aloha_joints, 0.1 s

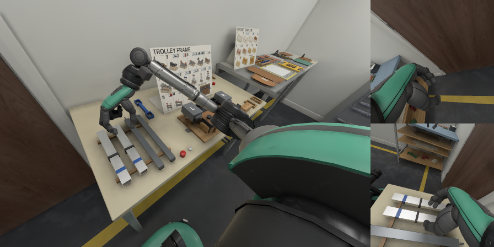R joints 68 42 -43 95 99 -93 -27, 487 -128 870, -32 3 -95, 21 98 -4, 38, tips 15 20 124, 24 73 125, 7 74 125, -10 40 66, -21 39 59. L joints -34 61 72 127 65 -86 33, 391 497 929, 0 0 -100, -90 -45 0, 31, tips 15 -24 125, 24 -70 125, 6 -70 125, -10 -40 66, -21 -39 60. Torso joints 156. Base. Head -42 34. Camera 170 -59 1199, 46 -55 -69, -65 -74 16
[-0.598, 1.063, 1.251, 2.225, 1.130, -1.504, 0.571, 0.32, 0.015, -0.024, 0.125, 0.024, -0.070, 0.125, 0.006, -0.070, 0.125, -0.010, -0.040, 0.066, -0.021, -0.039, 0.060, 1.186, 0.738, -0.744, 1.657, 1.727, -1.616, -0.473, 0.40, 0.015, 0.020, 0.124, 0.024, 0.073, 0.125, 0.007, 0.074, 0.125, -0.010, 0.040, 0.066, -0.021, 0.039, 0.059, 0.156, 0.000, 0.000, 0.000, -0.732, 0.596]

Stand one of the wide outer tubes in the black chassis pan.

[-0.598, 1.062, 1.251, 2.224, 1.131, -1.503, 0.570, 0.32, 0.015, -0.023, 0.125, 0.024, -0.070, 0.125, 0.006, -0.070, 0.125, -0.009, -0.040, 0.066, -0.021, -0.039, 0.060, 1.239, 0.570, -0.810, 1.480, 1.704, -1.651, -0.614, 0.40, 0.015, 0.020, 0.124, 0.024, 0.072, 0.125, 0.007, 0.074, 0.125, -0.010, 0.040, 0.066, -0.021, 0.039, 0.060, 0.157, 0.000, 0.000, 0.000, -0.732, 0.596]
